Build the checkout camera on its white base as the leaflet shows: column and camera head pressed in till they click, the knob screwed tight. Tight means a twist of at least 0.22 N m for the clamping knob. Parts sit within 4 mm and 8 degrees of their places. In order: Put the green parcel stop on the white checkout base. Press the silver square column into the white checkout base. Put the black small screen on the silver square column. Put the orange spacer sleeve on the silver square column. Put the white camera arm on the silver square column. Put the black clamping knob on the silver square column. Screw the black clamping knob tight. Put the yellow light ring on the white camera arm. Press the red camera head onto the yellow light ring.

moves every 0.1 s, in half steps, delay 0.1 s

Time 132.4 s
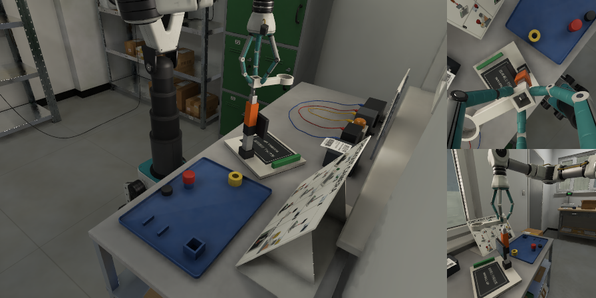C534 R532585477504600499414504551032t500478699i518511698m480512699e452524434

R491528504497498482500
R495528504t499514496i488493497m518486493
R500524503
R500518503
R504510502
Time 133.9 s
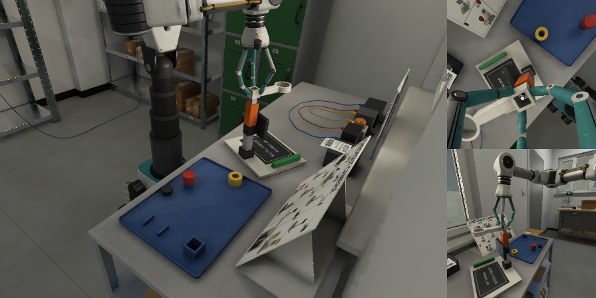C534 R532594477510599500414509550032t500479699i518512699m480513699e448529432

hold
hold
R501510502499498506500
R502520503503496510500
R502528503503496510500
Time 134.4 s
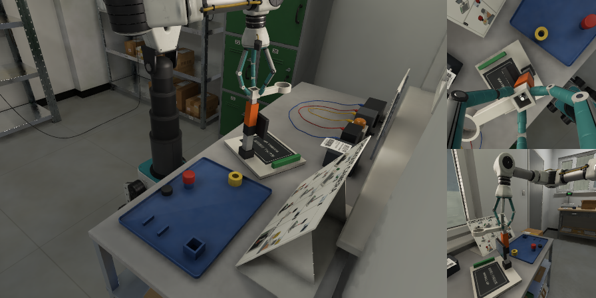C534 R531594477510600500414508550032t500479699i518512699m480513699e449529432

R501526502
R500516503
hold
R500500503
hold
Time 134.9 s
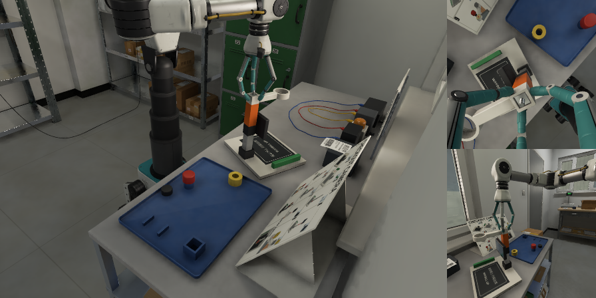C534 R532599477505600502413503548032t500479699i518511699m480512699e451532433

hold
Rt500507498i494496498m509493497
Rt500501500i500500501m500500501
Rt500499500i501500500m499500500
Rt500499500i501501500m499500500
Rt500498499i502501499m499501499
